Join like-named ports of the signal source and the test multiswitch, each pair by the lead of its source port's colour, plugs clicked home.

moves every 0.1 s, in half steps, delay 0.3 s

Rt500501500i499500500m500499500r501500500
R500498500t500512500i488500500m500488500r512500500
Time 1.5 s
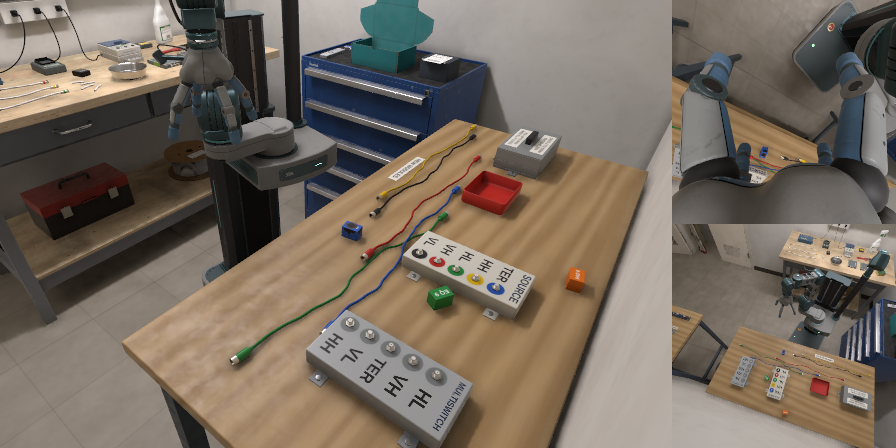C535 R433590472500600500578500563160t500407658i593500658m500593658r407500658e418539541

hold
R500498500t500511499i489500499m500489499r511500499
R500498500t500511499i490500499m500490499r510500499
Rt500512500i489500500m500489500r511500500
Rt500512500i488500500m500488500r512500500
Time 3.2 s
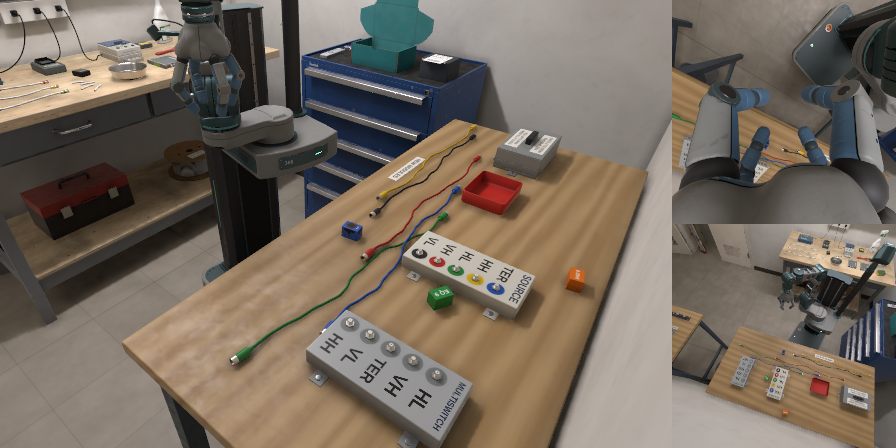C535 R433577472500600500578500563055t500465658i540500658m500540658r460500658e418527541

Ri494500500m500494500r506500500
Rt500505498i493500497m500493497r507500497
Rt500512495i482500492m500482492r518500492
Rt500500501i499500500m500499500r501500500 B500500499
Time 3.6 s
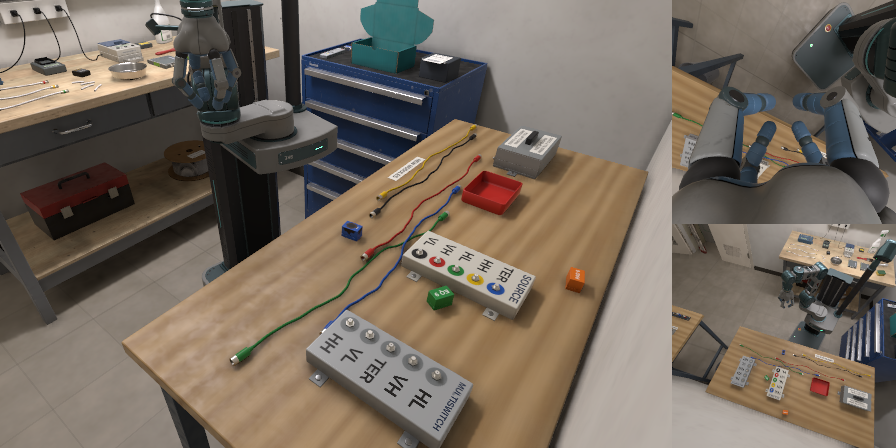C535 R433576472500600500578500563036t500473658i529500658m500529658r471500658e418525541

Rt500496502 B500500494
B500500485
B500500474
B500500464
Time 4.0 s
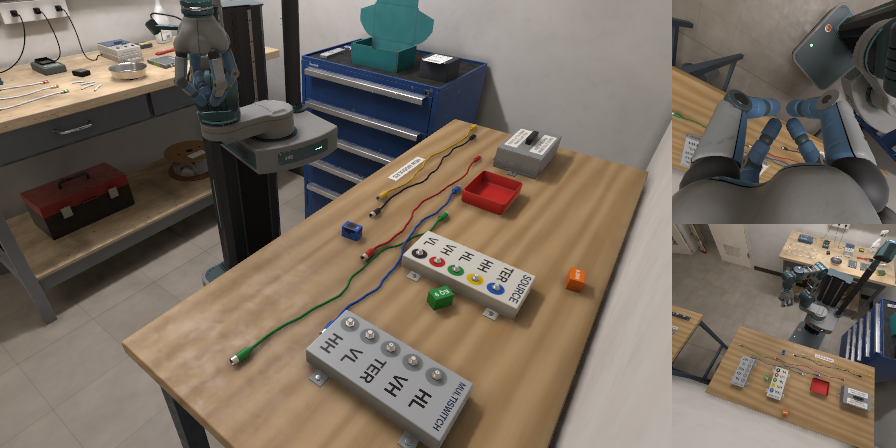C535 R433576472500600500578500563026t500477657i522500656m500522656r478500656e418525541

B500500456
B500500448
B500500440
R499500502 B500500434
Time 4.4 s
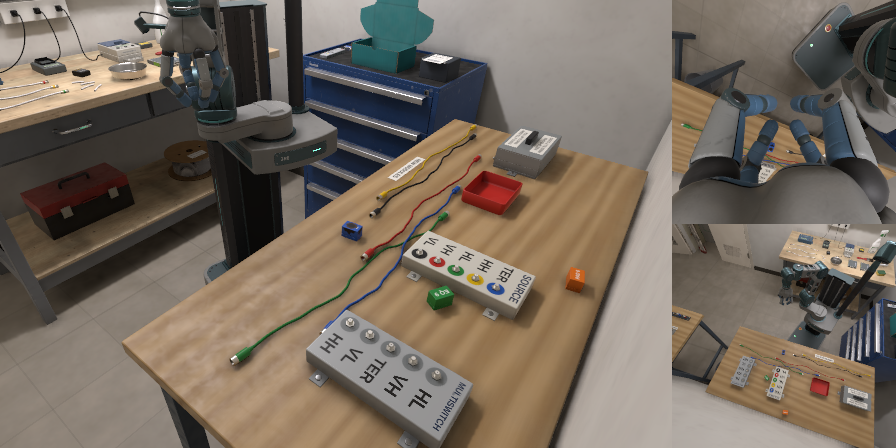C535 R423576474500600500584500555032t500474657i525500657m500525657r475500657e415525544

B500500429
B500500425
B500500421
R498500499 B500500419
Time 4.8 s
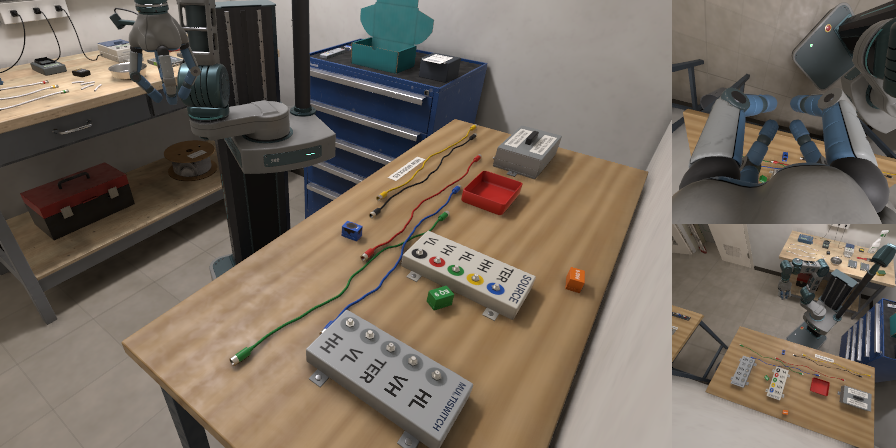C535 R405576479500600500593500537032t500474657i525500657m500525657r475500657e411525550

B500500419
B500500420
B500500422
B500500425
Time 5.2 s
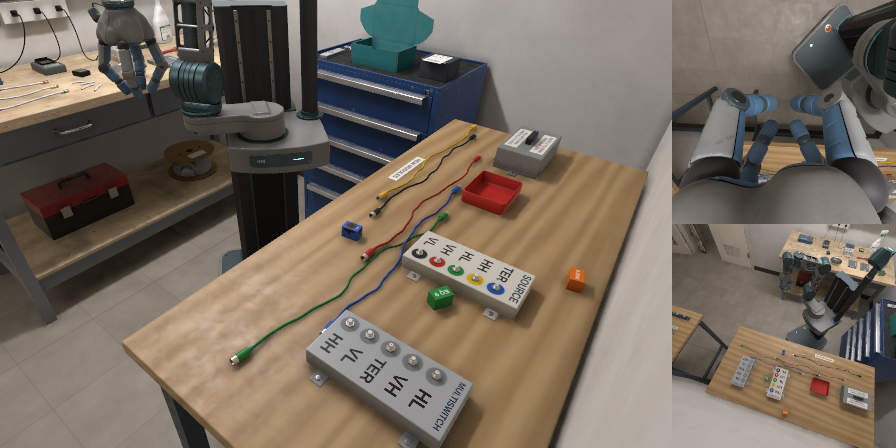C535 R384576491500600500599500514032t500474657i525500657m500525657r475500657e407525558

B500500430
B500500436
B500500443
B500500451
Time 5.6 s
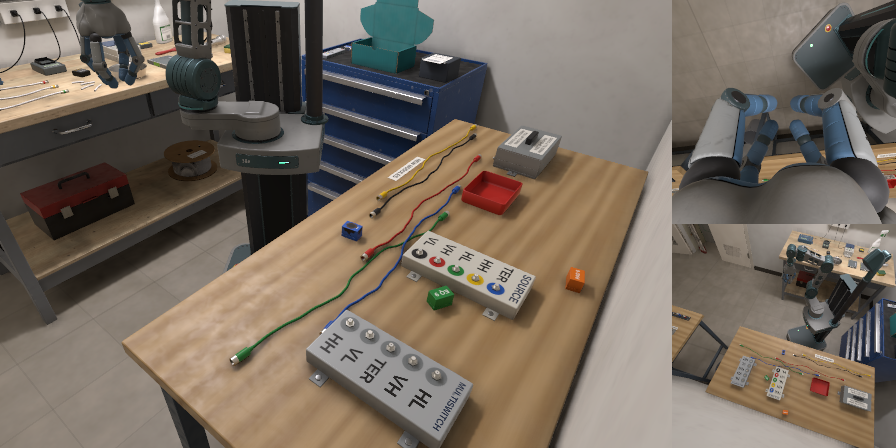C535 R368576506500600500600500491032t500474657i525500657m500525657r475500657e406525566

R501500498 B500500460
B500500469
B500500478
B500500488
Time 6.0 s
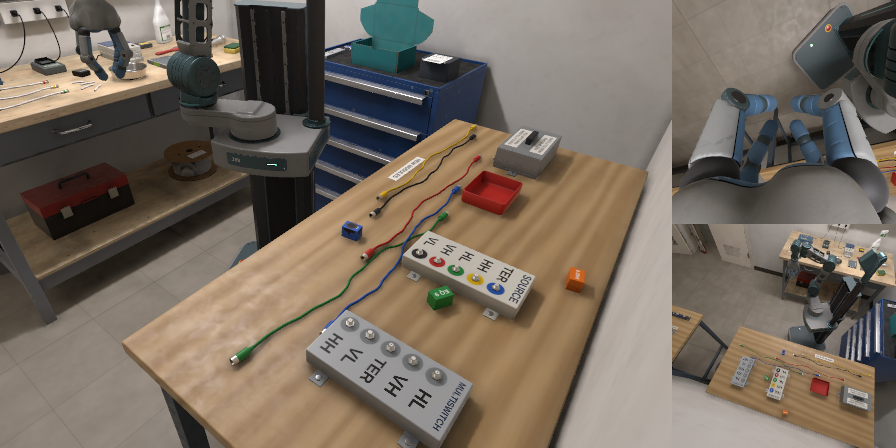C535 R360576518500600500597500476032t500474657i525500657m500525657r475500657e406525571

R501500498 B503500496
B511500500
B525500501
R500500496 B538500501
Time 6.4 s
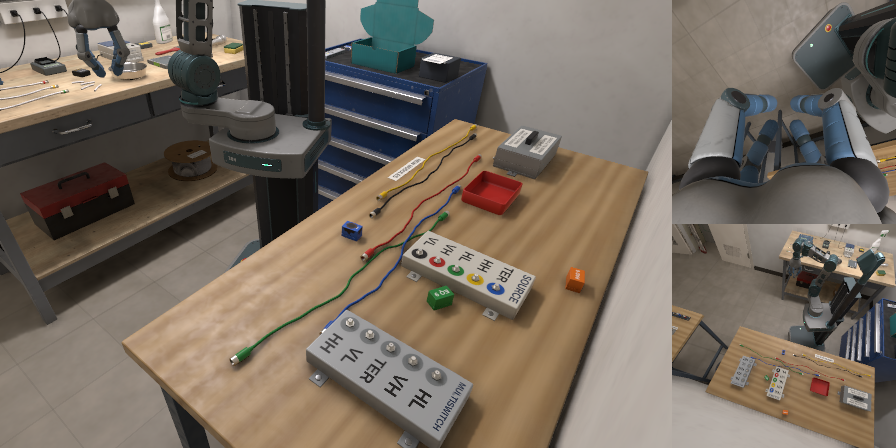C535 R357576521500600500596500472032t500474657i525500657m500525657r475500657e406525572

B549500500
B556500500
B560500499
B561500499
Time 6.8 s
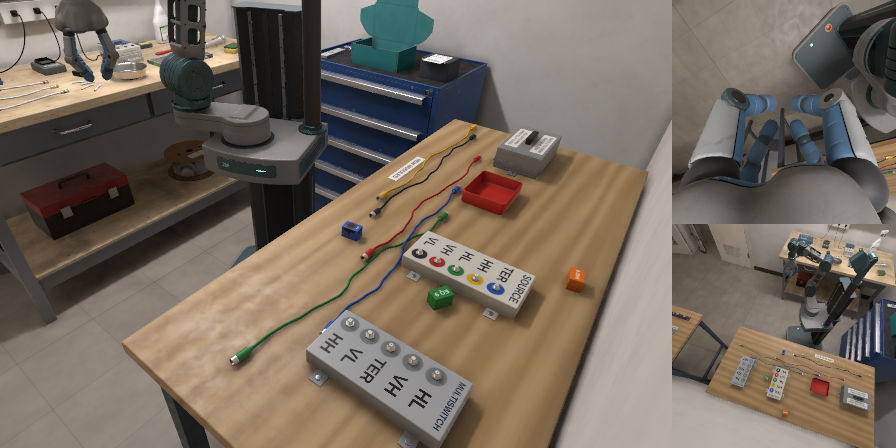C535 R354576506500600500596500472032t500474657i525500657m500525657r475500657e402525558

B560500499
B554500500
B545500500
B533500500
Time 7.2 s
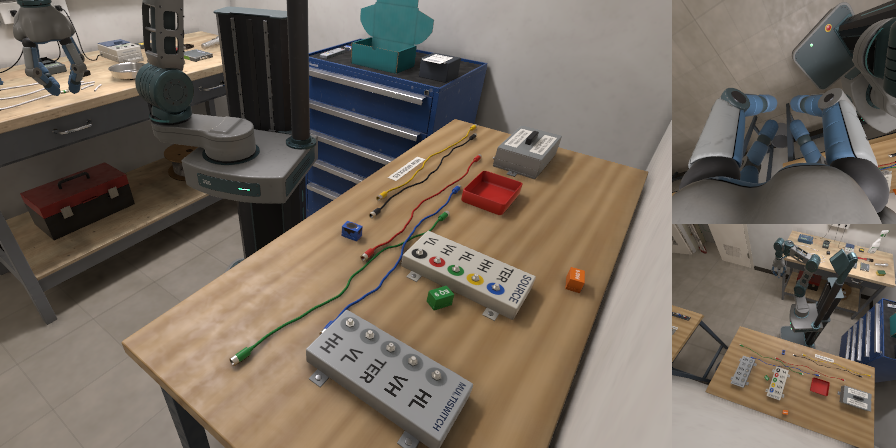C535 R346576481500600500596500472032t500474657i525500657m500525657r475500657e394525533

B520500500
hold
B501500505
B501500514
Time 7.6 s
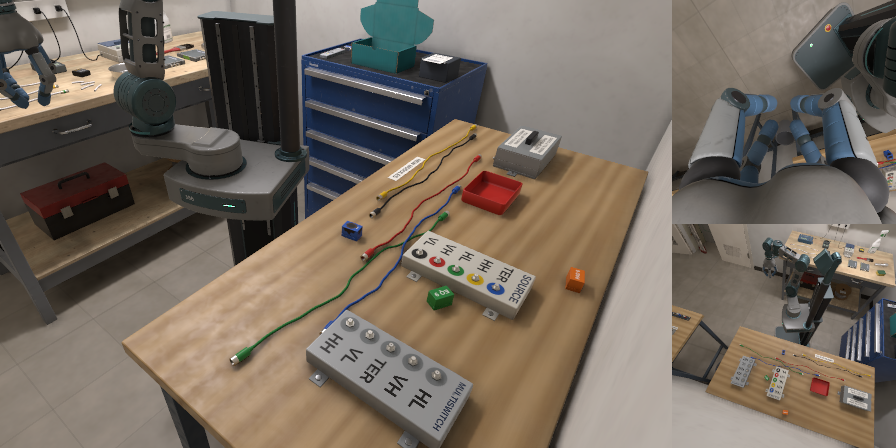C535 R341576466500600500596500472032t500474657i525500657m500525657r475500657e390525518

B503500524
B504500532
B504500539
R500500500 B505500547
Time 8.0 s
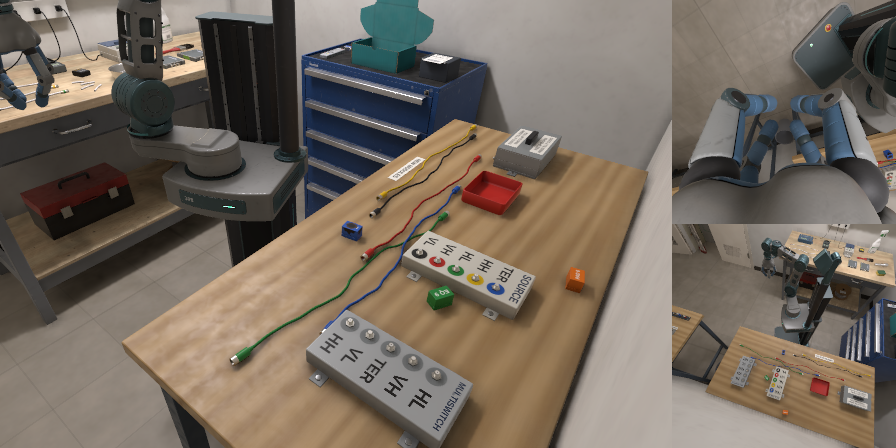C535 R343576463500600500597500475032t500474657i525500657m500525657r475500657e389525516

B506500554
B507500559
B508501565
B508501570
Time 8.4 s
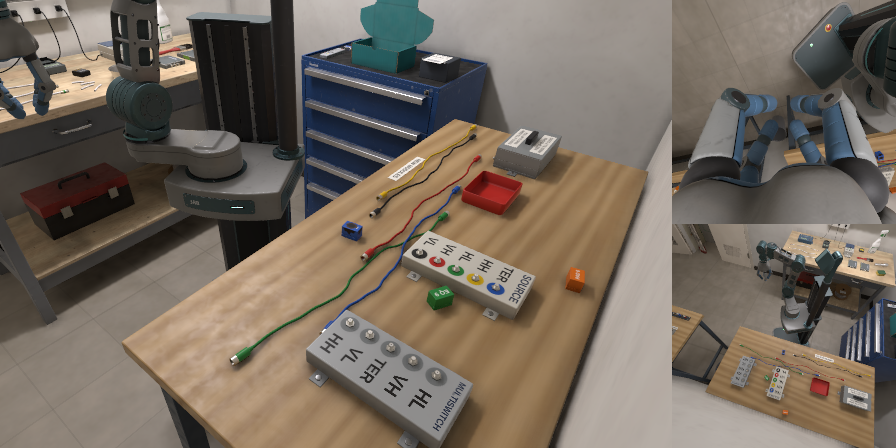C535 R350576450500600500599500489032t500474657i525500657m500525657r475500657e389525509

R501500498 B509501574
B509501577
B510501580
B510501582
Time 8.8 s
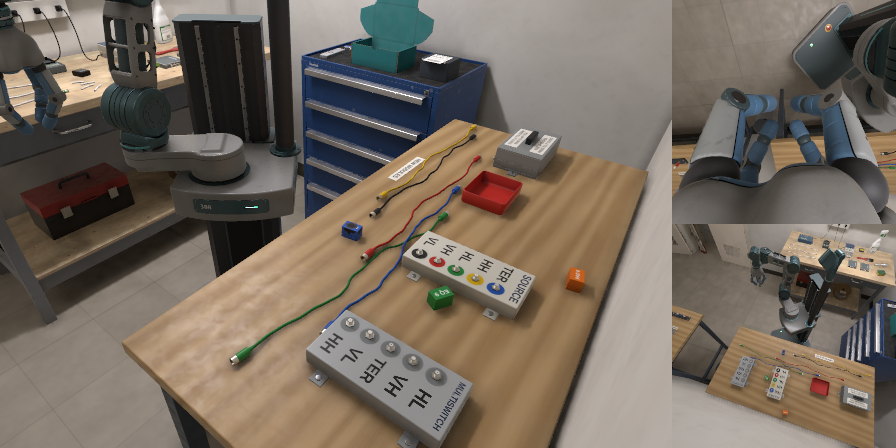C535 R365576432500600500600500509032t500474657i525500657m500525657r475500657e390525498

B510501583
B509501583
B509501581
B509501579
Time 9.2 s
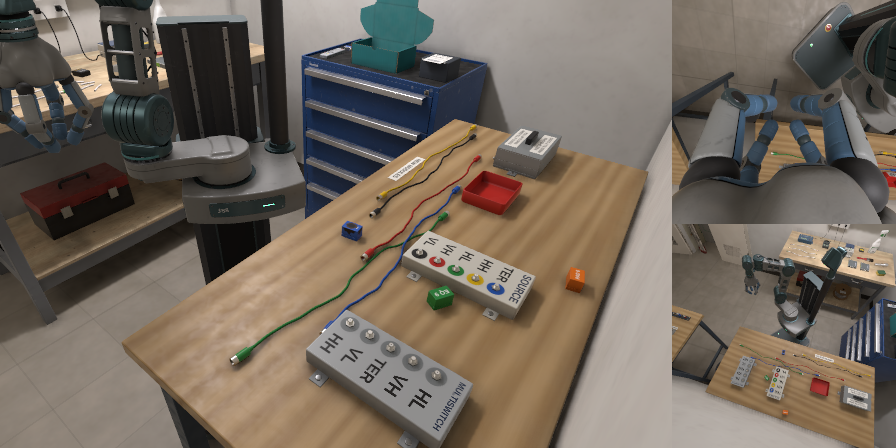C535 R386576415500600500594500534032t500474657i525500657m500525657r475500657e394525485

B509501576
B509501572
B508501567
B507501562
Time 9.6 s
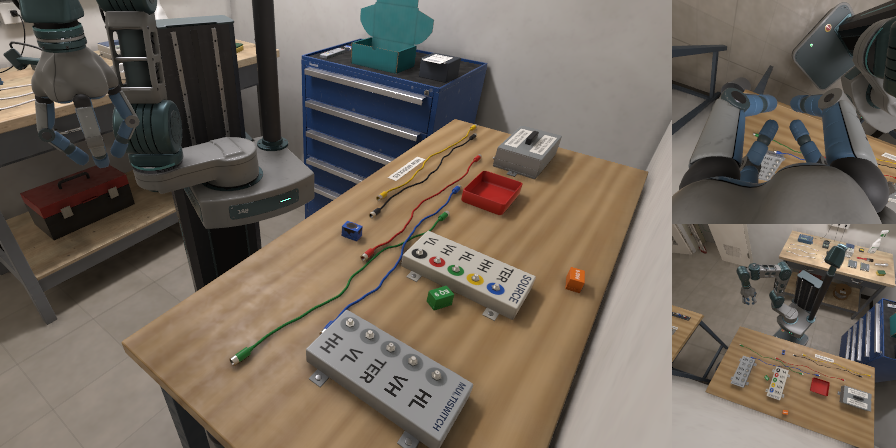C535 R410576404500600500583500555032t500474657i525500657m500525657r475500657e401525475

B507501556
B506501550
B505501542
B504500535
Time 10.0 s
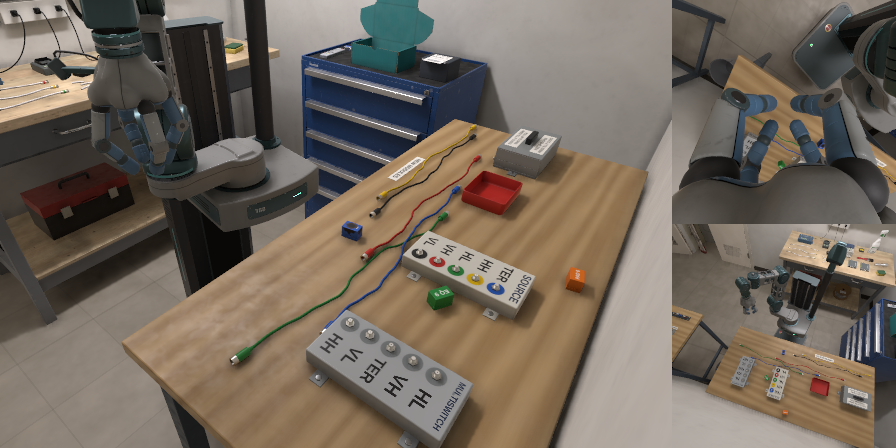C535 R431576400500600500571500570032t500474657i525500657m500525657r475500657e409525467

B503500527
B502500519
R497500501 B501500511
hold
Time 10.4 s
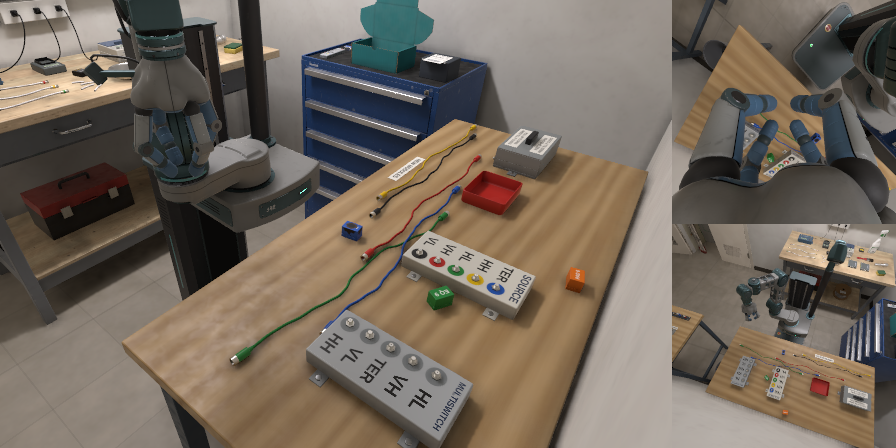C535 R443576400500600500563500578032t500474657i525500657m500525657r475500657e414525464

hold
hold
hold
R503500499497502498500
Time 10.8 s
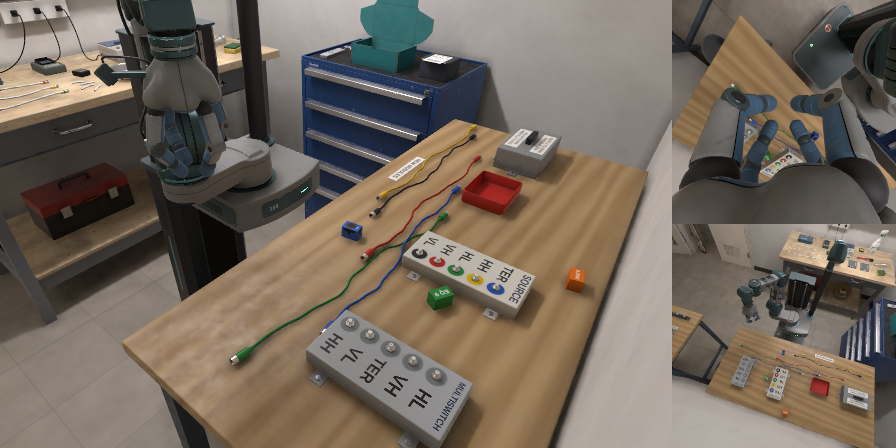C535 R445576400500600500562500579032t500474657i525500657m500525657r475500657e414525464

R510500499493506496500
R524500498481514489500e475506520
R535500495471524481500e452508535
R546500496465536469500e441510547
R560498495465546460500
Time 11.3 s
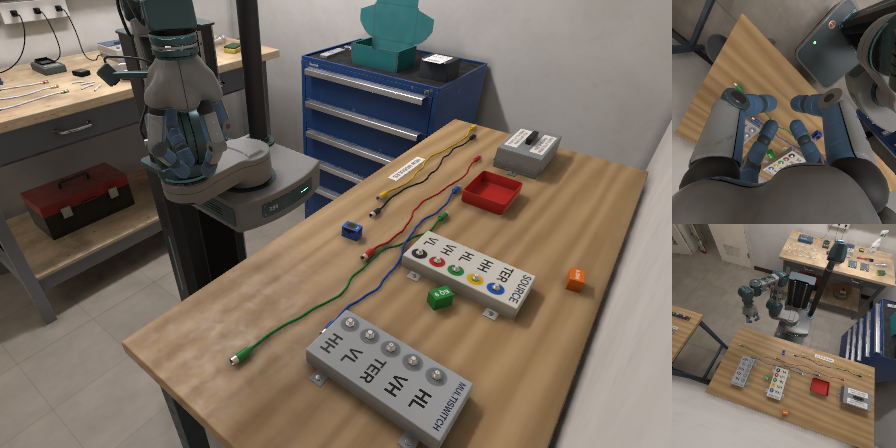C535 R447576399503600494565503576032t500474657i525500657m500525657r475500657e412526466

R569500496472554452500
R572502490480558450500
R570506489491560451500
R570512489501564454500
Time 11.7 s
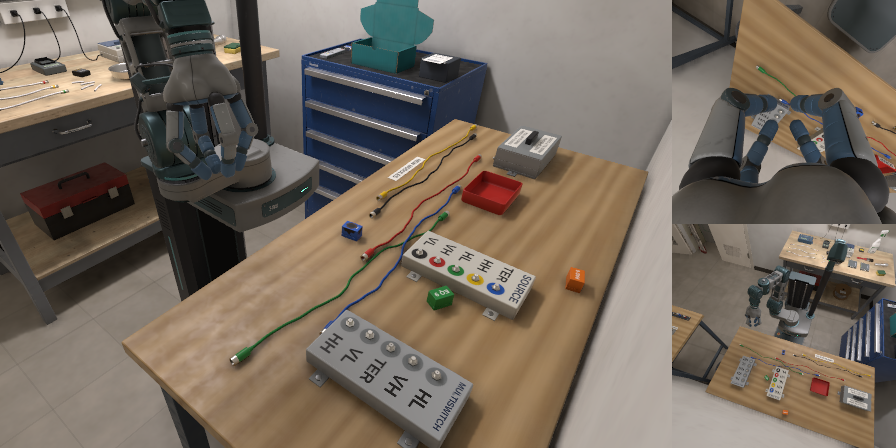C535 R459576397522592467586498551032t500474657i525500657m500525657r475500657e401529474

R570528489507566460500e493502415
R571546488512568467500
R571566488516572477500
R574580487516574484500
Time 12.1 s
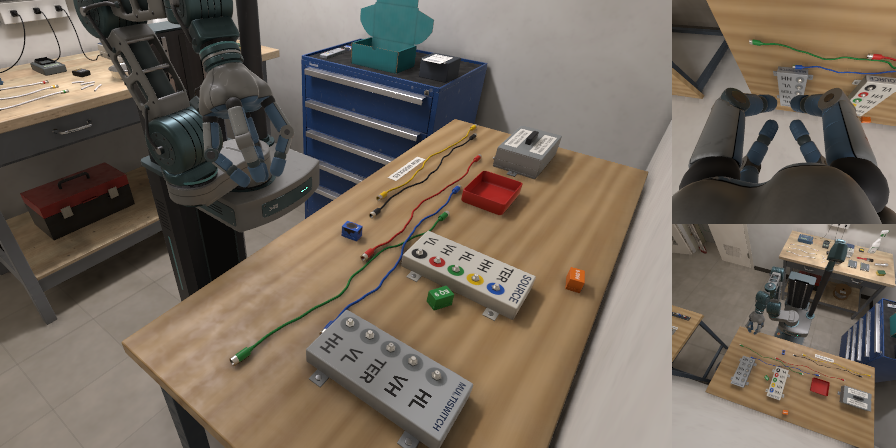C535 R474579394532582453595469509032t500474657i525500657m500525657r475500657e395533463

R576594488515576490500
R573600489514578496500
R573604489512578500500
R574606487507576504500
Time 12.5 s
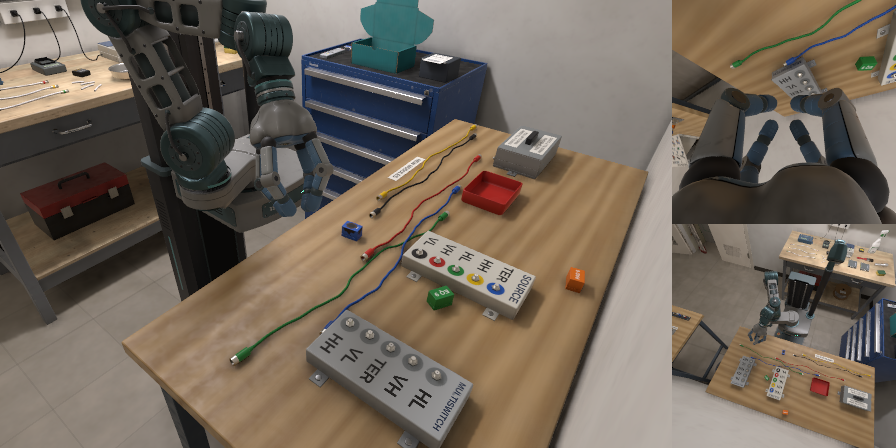C535 R489595392516584449580459457032t500474657i525500657m500525657r475500657e416527449

R569606488503572506500
R563604490502566505500
R546594492500550504500
R529582493501532503500
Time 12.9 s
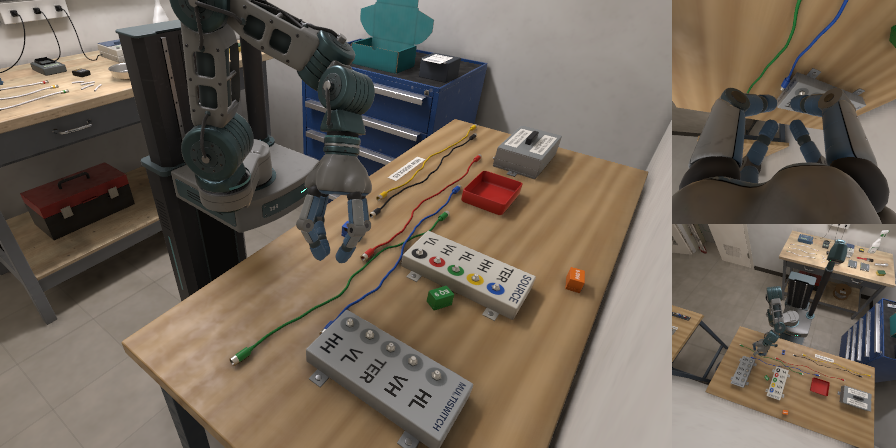C535 R503616389486587453547464419032t500474657i525500657m500525657r475500657e458525443

R511562497502514501500
R503544499500504500500
R500524500
R500512500
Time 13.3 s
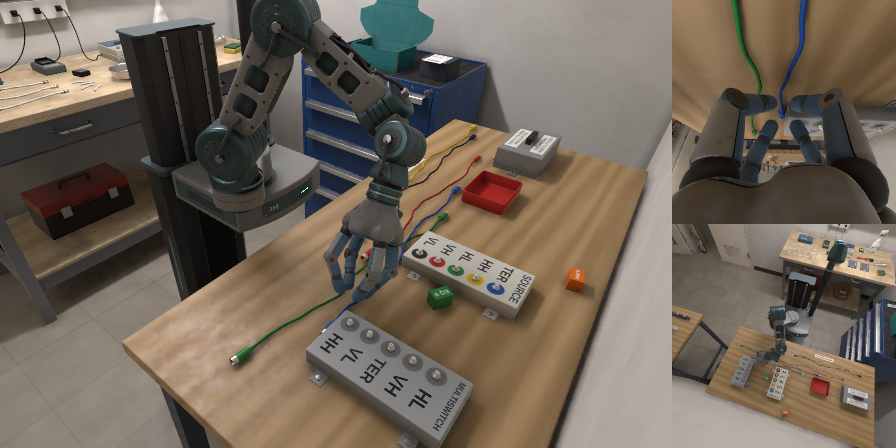C535 R510634388472586459525465410032t500474657i525500657m500525657r475500657e481533438

R496504502
R489502507
R470502520
R454502529i501500501
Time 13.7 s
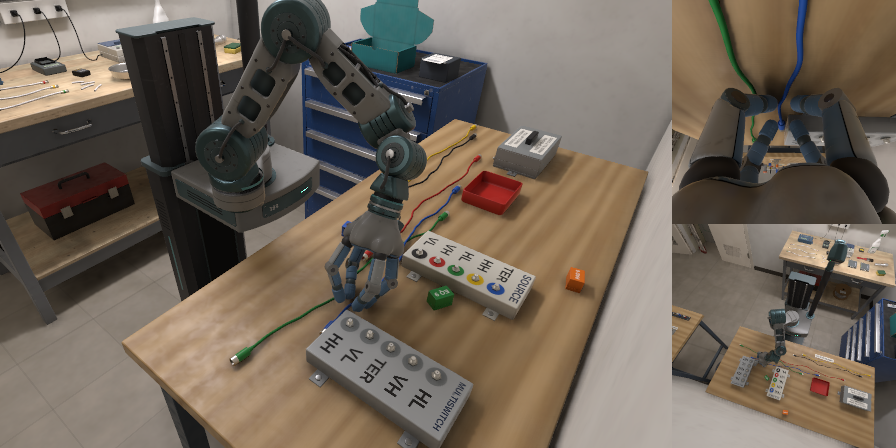C535 R510637388472586458525464410031t500475657i525500657m500525657r475500657e483534438

R445502536t500498501i502500501e451488514
R447502532
R460502526
R478500515t500497501
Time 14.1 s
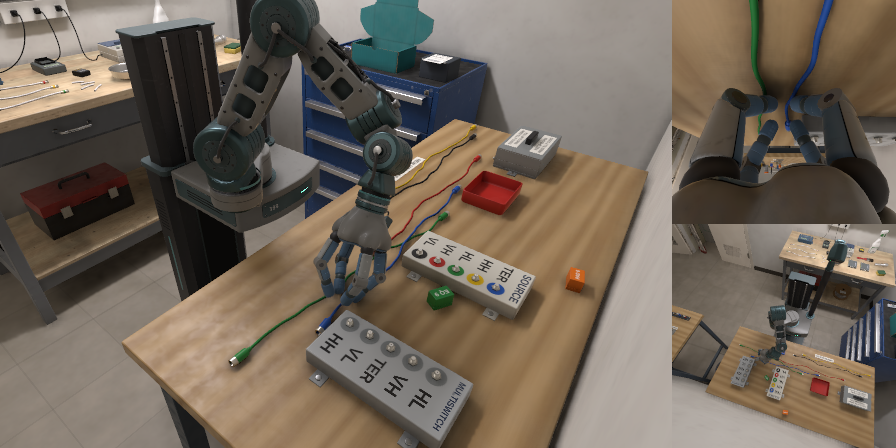C535 R502637393473586458525464410030t500476657i524500657m500525657r475500657e476531440

R493490505i502500501
R497478501i502500501
R501460498t500499500i501500500
R501450498t500501500i499500500
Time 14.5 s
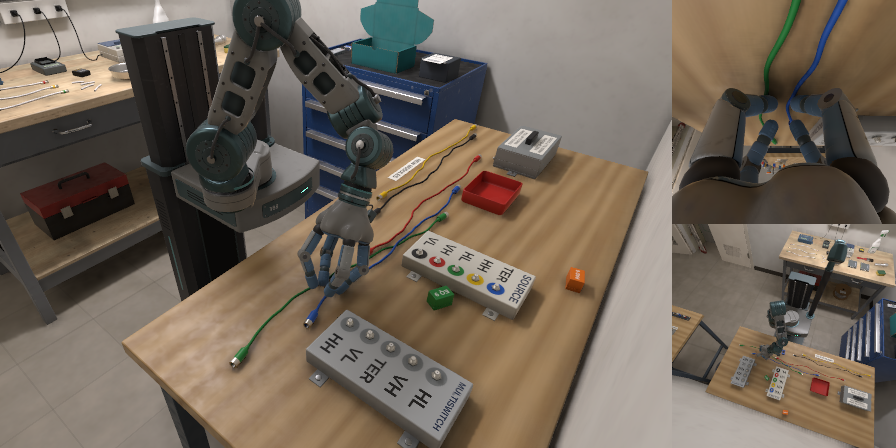C535 R497636397472586458525464410032t500474658i526500658m500525657r475500657e470530441

R500452500
R500464500
R500480500
hold
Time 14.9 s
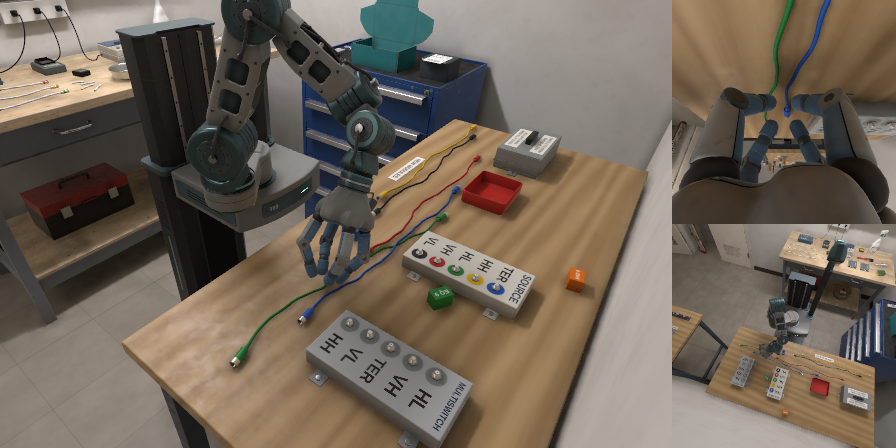C535 R497627397472587458525464410032t500474658i526500658m500525657r475500657e465527442

hold
hold
R501500498499500502500
R498500496494500503500
R496502491485498510500
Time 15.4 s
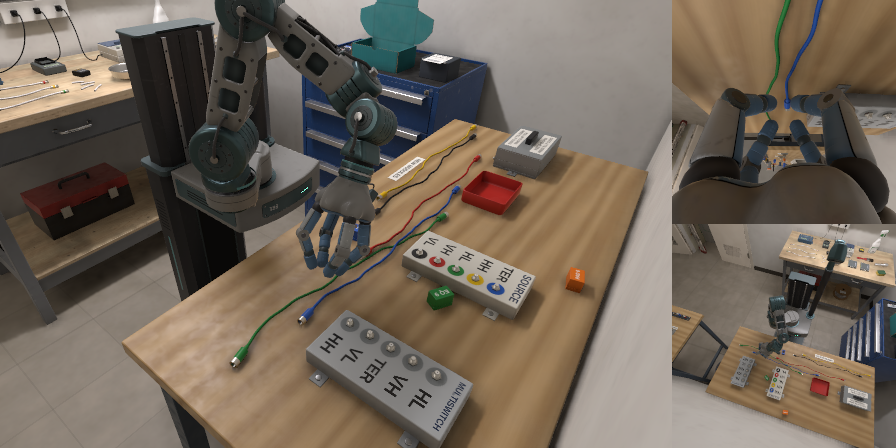C535 R497625397472586458525464410032t500474658i525500658m500525657r475500657e464527443

R493502484474498517500
R494504478468498521500
R494506478468496521500
R493506484475496516500
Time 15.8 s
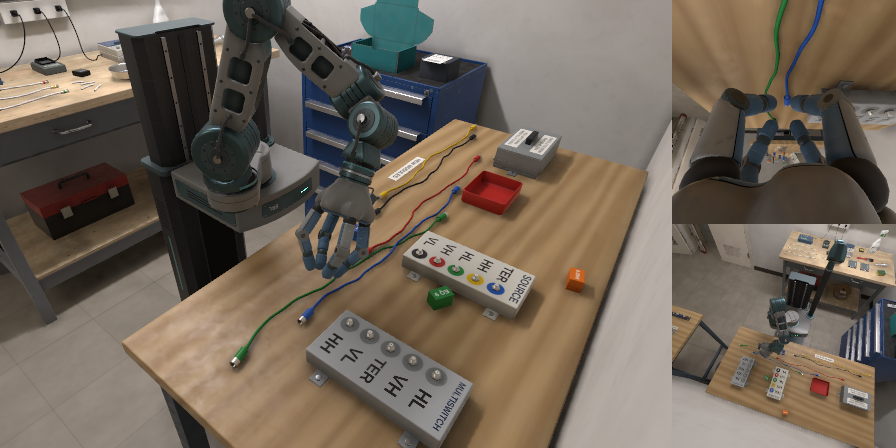C535 R496625394467580450528457414032t500474658i525500658m500525657r475500657e470528444

R496506491485498510500
R498506496493500505500
R499506497
hold
